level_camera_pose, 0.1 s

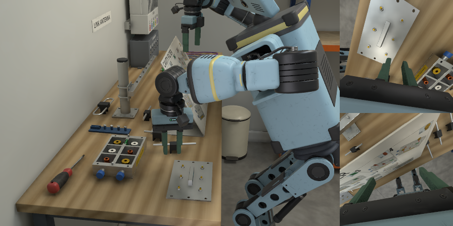R 85 334 1401, 0 100 0, 43 0 90, 110. L 3 514 889, 0 100 1, -99 0 -10, 28. Base. Camera 1468, 0 41 91, 100 1 0
R521583600500600500543500590110 L501629472500600501401500490028 B500500500

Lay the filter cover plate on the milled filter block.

L509629465500600502400500504028
